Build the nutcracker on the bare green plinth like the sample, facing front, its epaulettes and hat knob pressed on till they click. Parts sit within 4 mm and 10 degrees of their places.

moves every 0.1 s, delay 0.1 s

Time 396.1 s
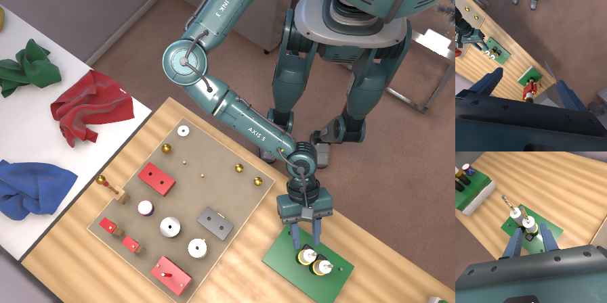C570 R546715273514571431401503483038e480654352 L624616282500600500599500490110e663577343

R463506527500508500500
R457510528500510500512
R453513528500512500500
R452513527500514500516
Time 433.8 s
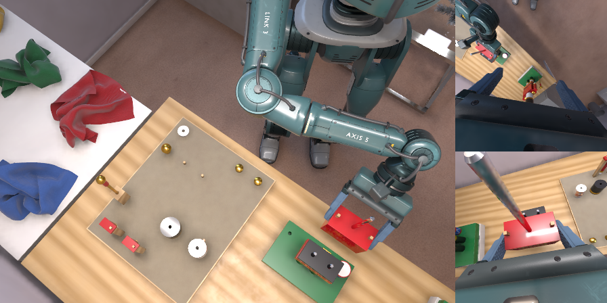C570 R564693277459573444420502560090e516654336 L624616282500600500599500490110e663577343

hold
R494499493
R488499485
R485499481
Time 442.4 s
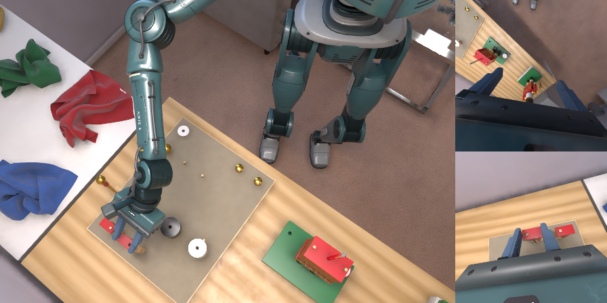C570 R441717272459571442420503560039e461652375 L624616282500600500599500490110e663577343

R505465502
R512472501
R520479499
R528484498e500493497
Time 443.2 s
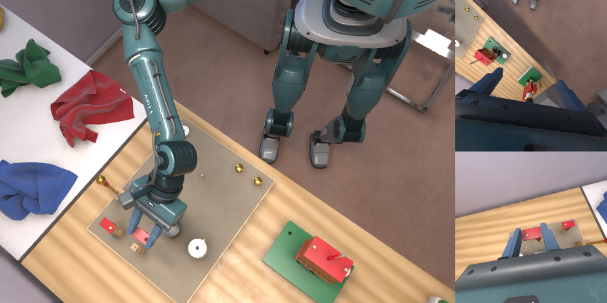C570 R458697272459571442420503560039e458645376 L624616282500600500599500490110e663577343

R554499501
R554499503
R555500504
R555500504
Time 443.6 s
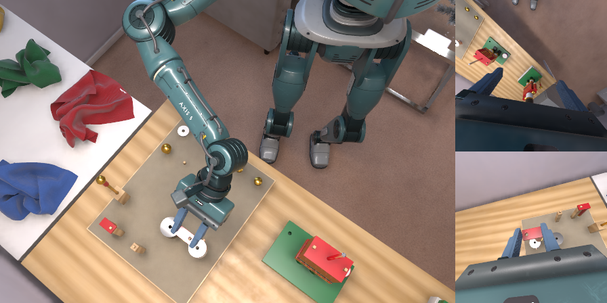C570 R482695273459571442420503560039e463648368 L624616282500600500599500490110e663577343

R554499505
R554498506501500500500e523504475
R554498507
R554497507
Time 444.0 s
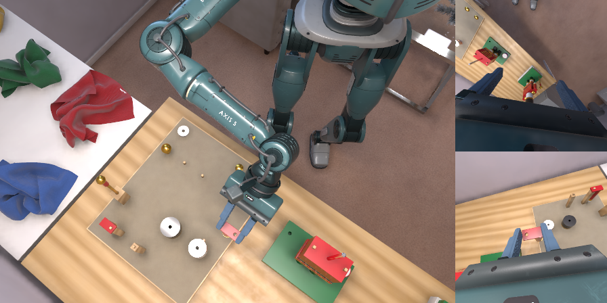C570 R505695276459571443420503560039e472651358 L624616282501600500599499490110e663577343

R554495508
R553494508
R552492507
R549490506
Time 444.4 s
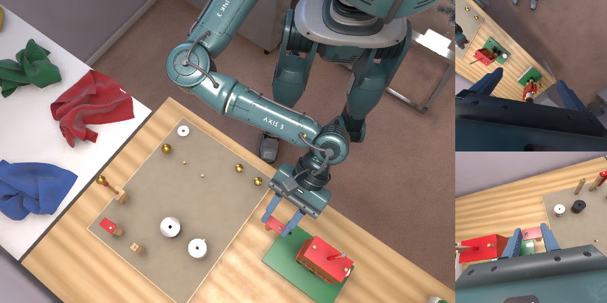C570 R529693279459572443420502560039e485653348 L624616282501600500599500490110e663577343

R540489502
R528489498
R513491492
R502494489
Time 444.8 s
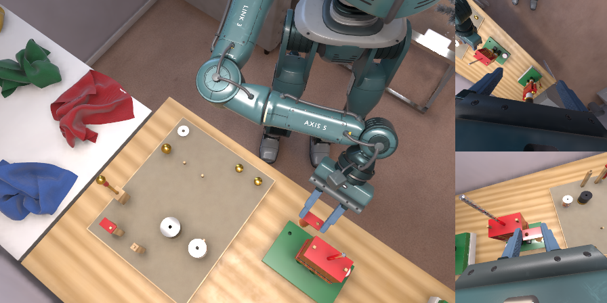C570 R546688280459572444420502560039e499653340 L624616282500600500599500490110e663577343

R497497492
hold
hold
hold
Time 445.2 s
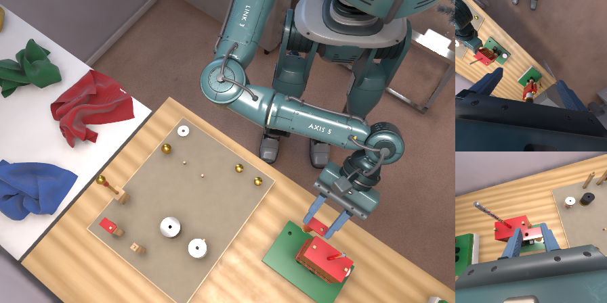C570 R546687277460572444420502560039e500652340 L624616282500600500599500490110e663577343

R494500492
R489501483
R490503480
R494505483
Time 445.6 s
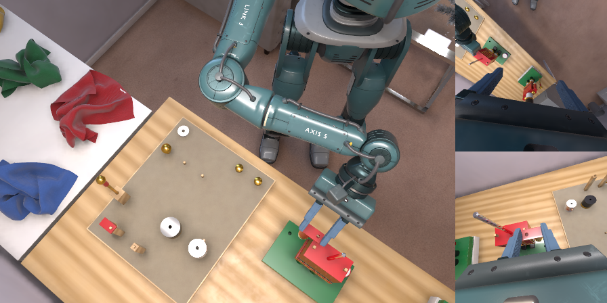C570 R543687273459572444420502560039e499652340 L624616282500600500599500490110e663577343

R499505490499499500500
R501505496
R501506499
R501506500
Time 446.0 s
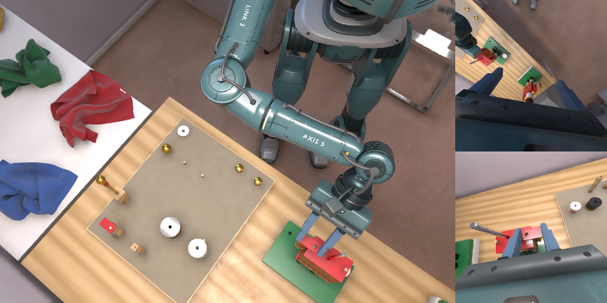C570 R543690269460572443420503560039e500652339 L624616282500600500599500490110e663577343

R501504500
hold
hold
R500504500
R500507500
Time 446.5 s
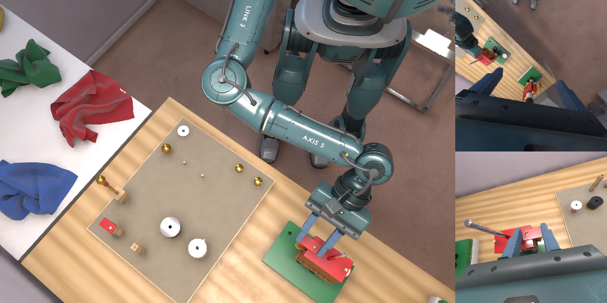C570 R543691269460572443420503560039e500653339 L624616282500600500599500490110e663577343

R500506500
R500503500500500500510
R500501500500500500507
hold
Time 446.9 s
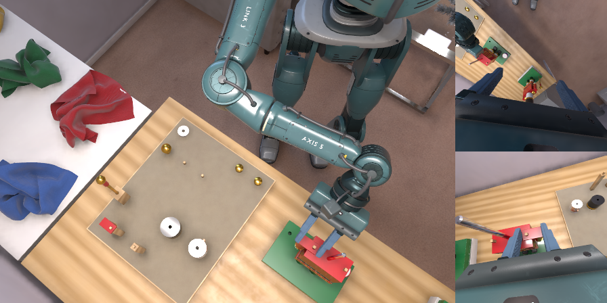C570 R543693269460572443420503560039e500654340 L624616282500600500599500490110e663577343

hold
hold
hold
hold
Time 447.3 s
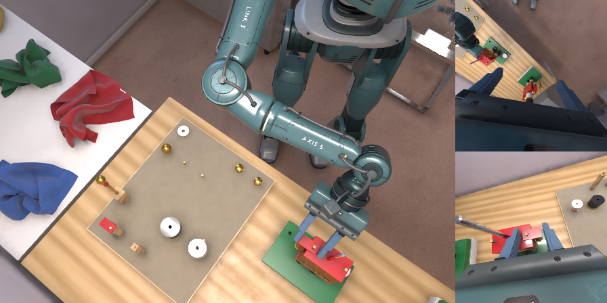C570 R543693269460572443420503560046e500654340 L624616282500600500599500490110e663577343

hold
R504492506
R508485513
R507483516
R502486517
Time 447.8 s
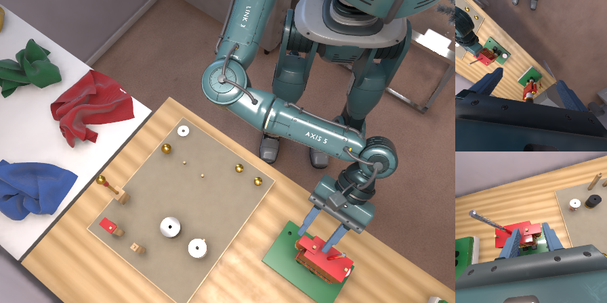C570 R545689272460572443420503559046e500653340 L624616282500600500599500490110e663577343

R489493517500499500500
R475501516500499500493
R462508517501499500500
R454512517501498500488
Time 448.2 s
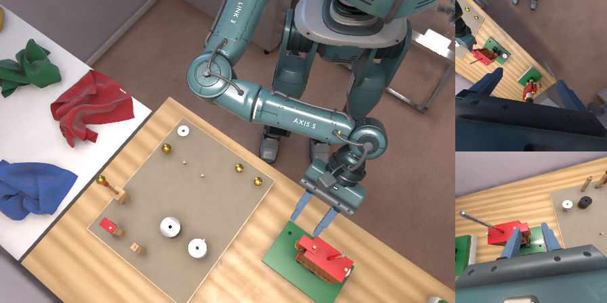C570 R538687279461571442419503558039e493652342 L624616282500600500599500490110e663577343

R451515517500497500500
R450516516500497500494
R450515516500498501500
R451514516500498501500
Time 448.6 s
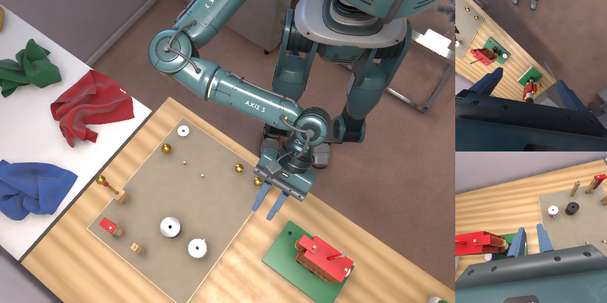C570 R517693287463571441417503555025e475653356 L624616282500600500599500490110e663577343

R451514517501497500500
R450514518501497500500
R450512518500497500500
R451512518500497500500
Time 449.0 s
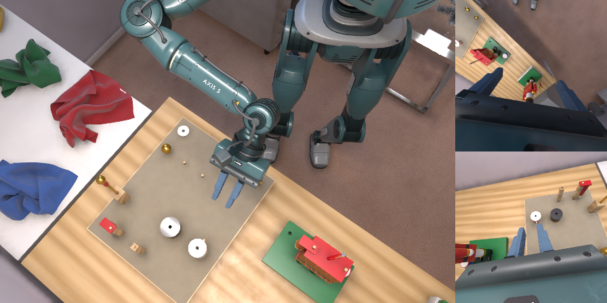C570 R496699294465571439414502552025e460649375 L624616282500600500599500490110e663577343

R451512518500496500500
R451511518500496500500
R450510519500497500500
R451511520501498500500
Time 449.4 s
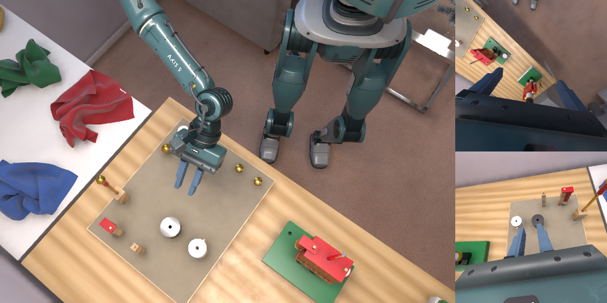C570 R474704302468571437412502547025e452642394 L624616282500600500599500490110e663577343

R451510520501497500500
R451509520500497500500
R451509520500498500500
R452510519500498500500
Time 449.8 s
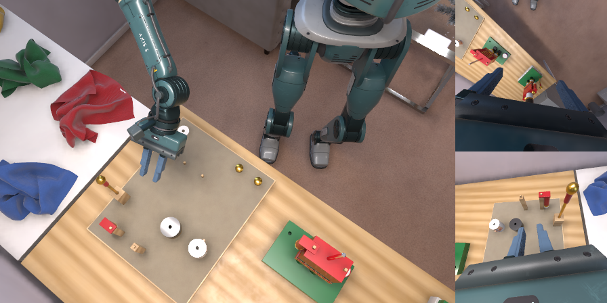C570 R453708310471571436410502543025e450634408 L624616282500600500599500490110e663577343

R456512515500498500500
R463513510
R475513503
R486511497
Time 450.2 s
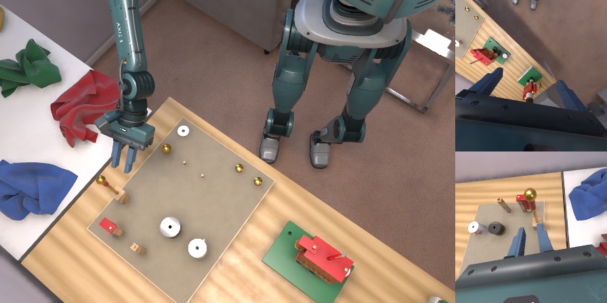C570 R435713316472571435409502542025e450631414 L624616282500600500599500490110e663577343

R494506496
R498502498
hold
R500500500500499500500
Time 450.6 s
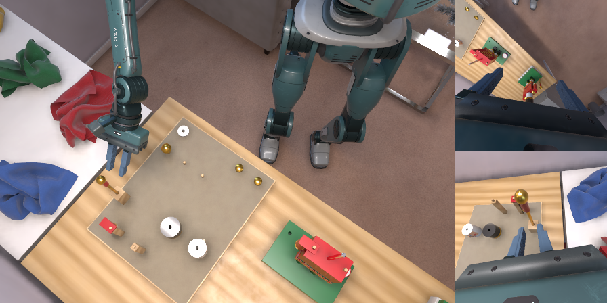C570 R433716315472571435409502542025e450632412 L624616282500600500599500490110e663577343

hold
R500500500500500500500
hold
R500500499
R497501492
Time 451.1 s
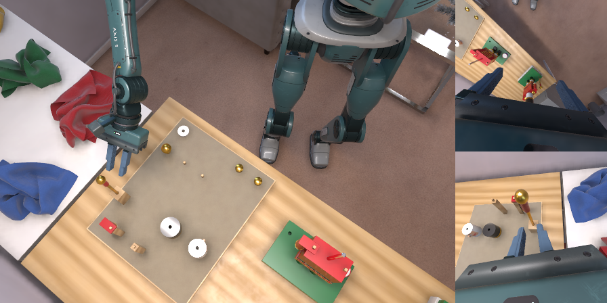C570 R433716315473571435409502541025e450632412 L624616282500600500599500490110e663577343

R493502484
R492504480
R492506480
R493508484
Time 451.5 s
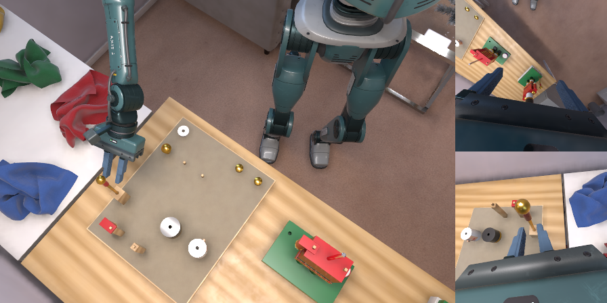C570 R430717309473571435409502541025e450635408 L624616282500600500599500490110e663577343

R496510490
R498510496
R499509499
hold
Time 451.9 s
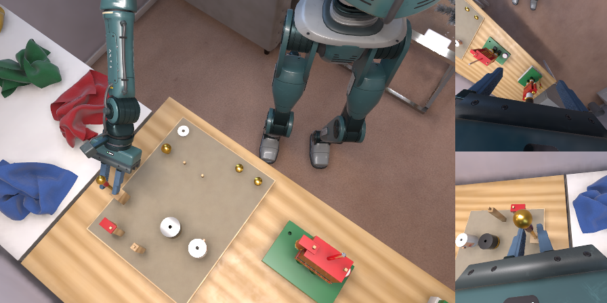C570 R428721304473571435409502541025e450639403 L624616282500600500599500490110e663577343

hold
hold
R500500500500500500476
hold
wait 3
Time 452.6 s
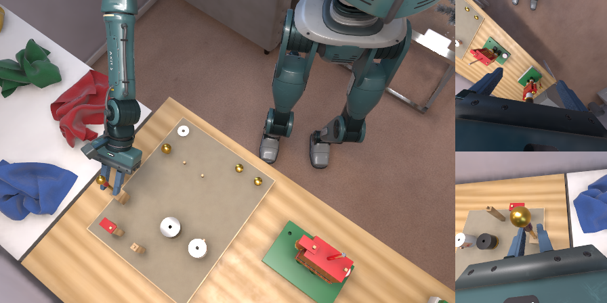C570 R428722304473571435409502541025e450640402 L624616282500600500599500490110e663577343

hold
hold
hold
hold
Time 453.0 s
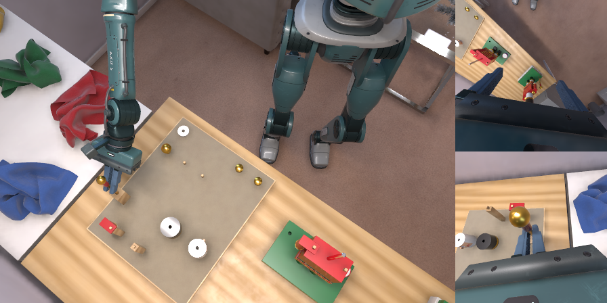C570 R428722304473571435409502541007e450640402 L624616282500600500599500490110e663577343

hold
R500491500
R500482500
R500476500
R501474500
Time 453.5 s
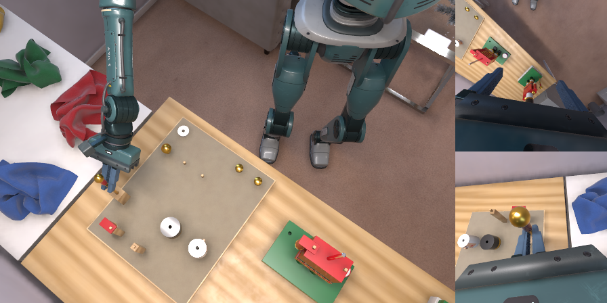C570 R428717304473571435409502541007e450638404 L624616282500600500599500490110e663577343

R501470500
R503470500
R512479500
R523491500500499500500
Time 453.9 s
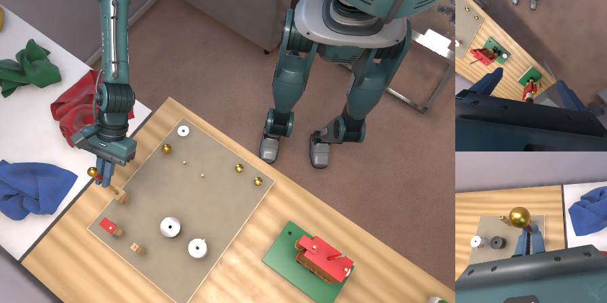C570 R429705304473571435409502541007e450634408 L624616282500600500599500490110e663577343

R536503500
R545509499500498500500
R550513499
R551514499500498500500e500507488
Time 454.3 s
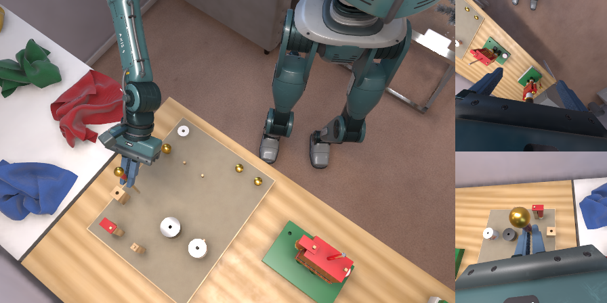C570 R446706304474571435408502539007e450634408 L624616282500600500599500490110e663577343

R552514499500498500500e502510483
R552513498500497500500e503513481
R552514500500497500500e504515480
R551511499
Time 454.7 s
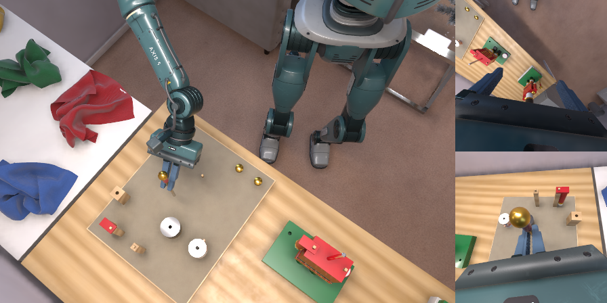C570 R468712304476571434407502536007e450638402 L624616282500600500599500490110e663577343

R552510498500498499500
R552509497500497499500
R552507496500497500500
R553505495500498500500
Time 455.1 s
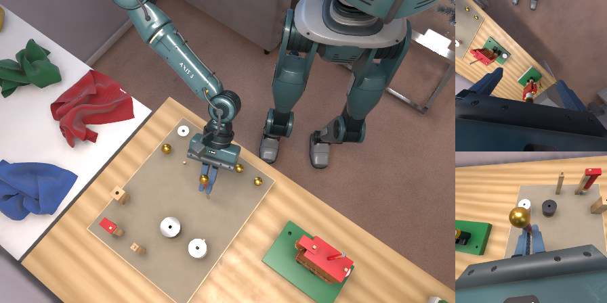C570 R491716303479571433405502532007e453646392 L624616282500600500599500490110e663577343

R552503494500498500500
R551501492500498500500
R545498489
R537495486500499500500
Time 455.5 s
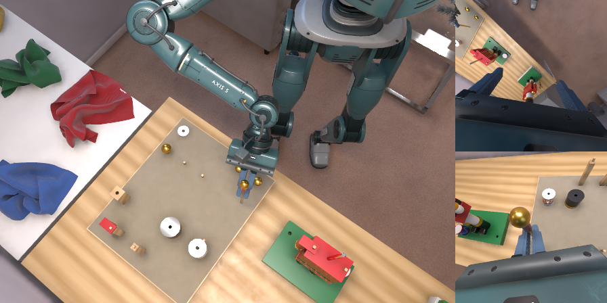C570 R513717300481571432405502530007e461656378 L624616282501600500599500490110e663577343

R524495485e515503478
R511496486500499500500
R503498491
R501499497
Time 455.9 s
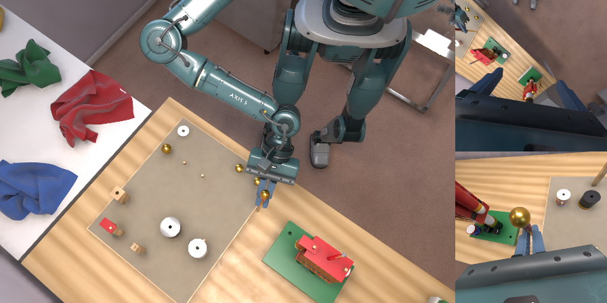C570 R522715294481571432404502529007e468659368 L624616282500600500599500490110e663576343

hold
hold
R508500494
R517500489
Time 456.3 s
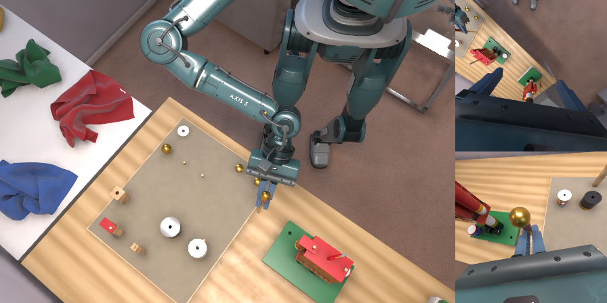C570 R522715294481571432404502529007e468659368 L624616282500600500599500490110e663577343

R522500486
R523500485
R523500485
R522501485501500500500
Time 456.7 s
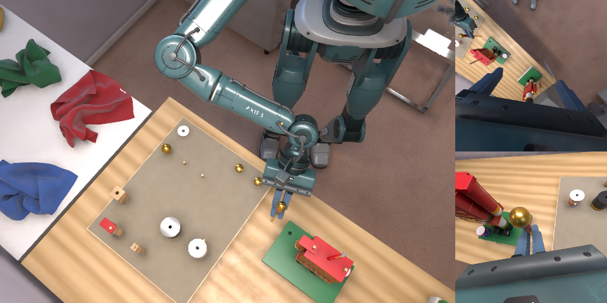C570 R532715288481571433404502529007e475661361 L624616282500600500599500490110e663577343

R522501485
R521501486
R516503490
R510504494
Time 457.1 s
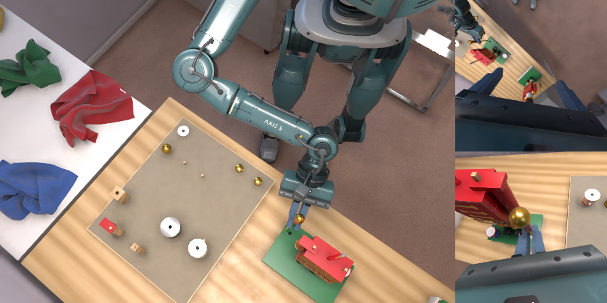C570 R541716281481572433404502529007e484663354 L624616282500600500599500490110e663577343

R504505497
R501506499
R500506500
R500506500
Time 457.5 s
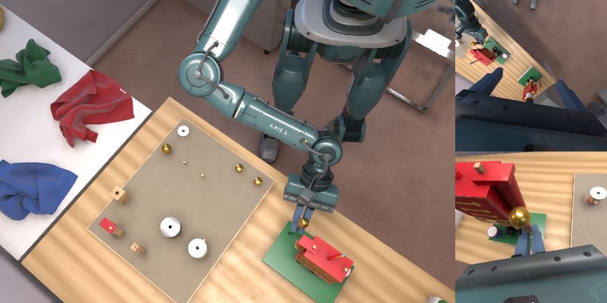C570 R542718280481572433404502529007e487665352 L624616282500600500599500490110e663577343

hold
hold
hold
R501504501500500500509
R501507501
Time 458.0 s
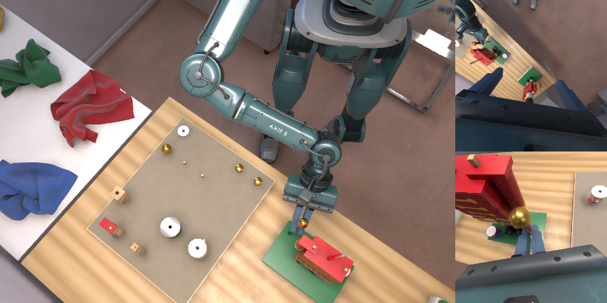C570 R542719280481572433404502529007e487665353 L624616282500600500599500490110e663577343

R502508501500500500509
R502506500500500500509
R502504500500500500509
R501503500500500500509
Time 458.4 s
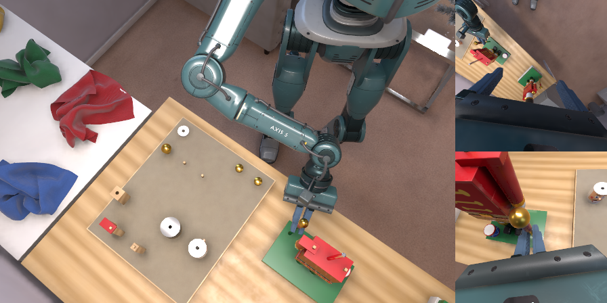C570 R543722281481572433404502529008e488667353 L624616282500600500599500490110e663577343

R500502500500500500509
R500501500
hold
hold
R500501500500500500518
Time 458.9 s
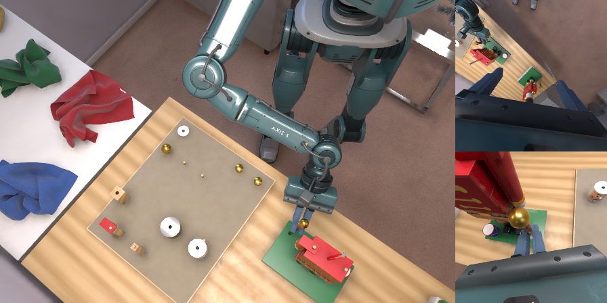C570 R543723281481572433404501529008e489667353 L624616282500600500599500490110e663577343

hold
hold
hold
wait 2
R503500510
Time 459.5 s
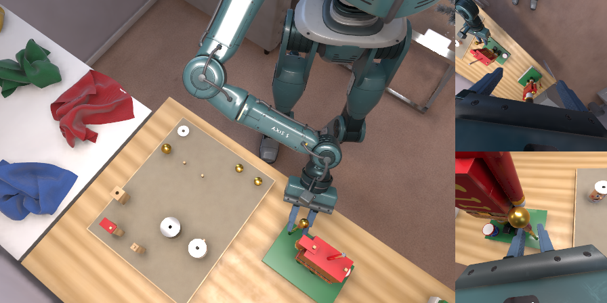C570 R543723281481572433404501529026e489667353 L624616282500600500599500490110e663577343

R506500521
R506501526
R504502527500501500500
R495505527500502500500
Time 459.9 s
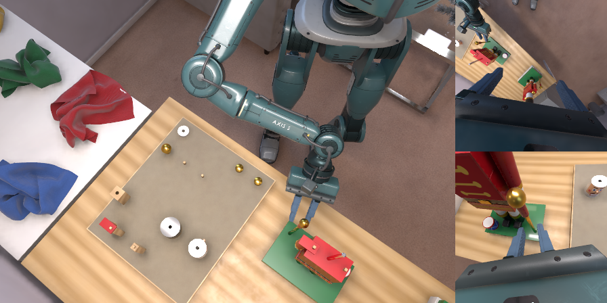C570 R545723288481572433404501529026e488668355 L624616282500600500599500490110e663577343

R483509528500502500505
R471513530500503500500
R463515531500505500513
R459514531500506500500
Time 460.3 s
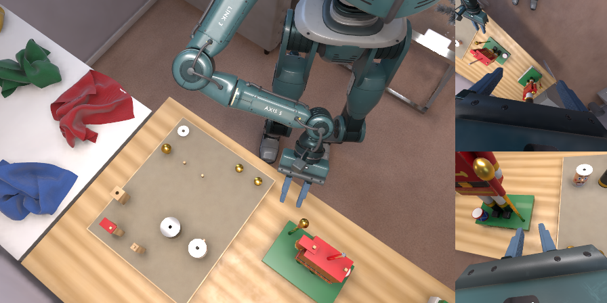C570 R539727300478572434405501533031e481670362 L624616282500600500599500490110e663577343

R457513531500506500509
R456511532500506500500
R456510532500507500500
R457508532500507500500e476484529
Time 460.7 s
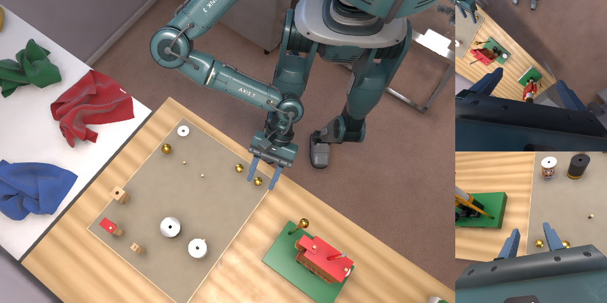C570 R520732314473572436409502541049e469668375 L624616282500600500599500490110e663577343

R457507533500507500500
R457505533500507500500
R457504534500507500500
R458502536500507500500
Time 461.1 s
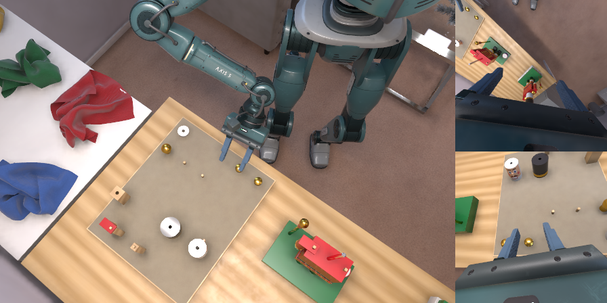C570 R502735328466572439414502550049e459660389 L624616282500600500599500490110e663577343

R459501537500507500500
R460501537500506500500
R462501538500505500500
R466502535500504500500
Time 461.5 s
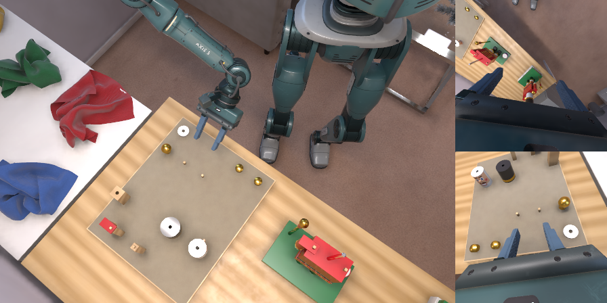C570 R484736344460572442419502558049e453650403 L624616282500600500599500490110e663577343

R471504530500504500500
R479509519
R487511509
R495508503
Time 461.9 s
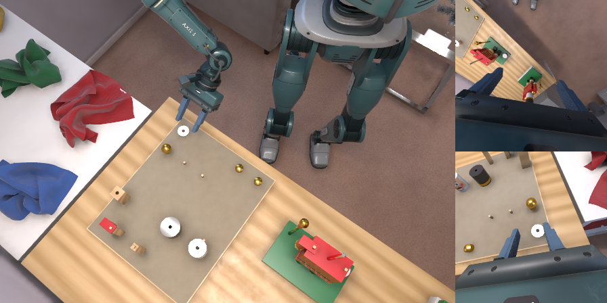C570 R471738356457571444422502563049e451642410 L624616282500600500599500490110e663577343

hold
hold
hold
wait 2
R500500499
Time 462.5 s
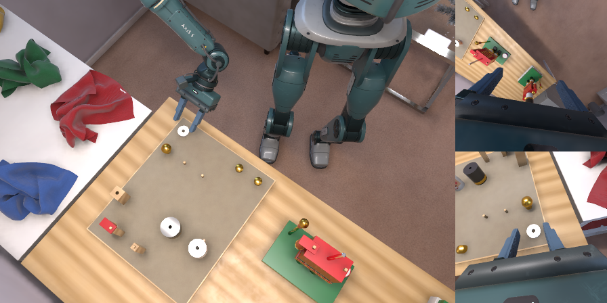C570 R470740357457571445422502563049e451642410 L624616282500600500599500490110e663576343

hold
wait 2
R497505496
R494511493
R495513494
